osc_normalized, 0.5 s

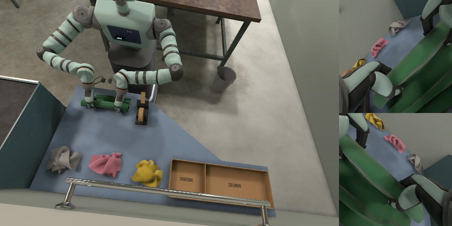R 554 -111 12, -1 7 -100, 100 1 -1, 9, tips 13 30 103, 18 52 105, 3 52 104. L 551 35 12, -1 -7 -100, -100 0 1, 10, tips 13 -30 103, 17 -53 105, 4 -52 104. Base. Camera 961 297 875, -44 5 -90, -12 99 11

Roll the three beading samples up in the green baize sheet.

[0.008, -0.007, 0.029, -0.004, 0.422, -0.015, 0.68, 0.002, -0.010, 0.006, 0.000, 0.000, 0.000, 0.000, 0.006, 0.004, 0.025, 0.002, 0.030, -0.007, 0.417, 0.003, 0.70, 0.003, 0.013, 0.007, 0.006, -0.009, 0.004, 0.000, 0.000, 0.004, 0.000, 0.000, 0.000]
